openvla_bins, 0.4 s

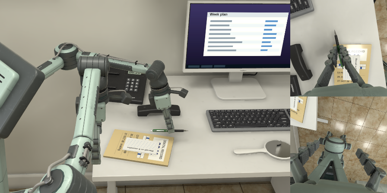R -128 136 1094, -3 85 53, 7 53 -85, 116. L 93 113 1521, 24 82 52, 1 53 -85, 9. Camera 971, 3 -85 -53

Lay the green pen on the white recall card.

128 128 128 128 128 128 255 58 144 112 128 137 133 14
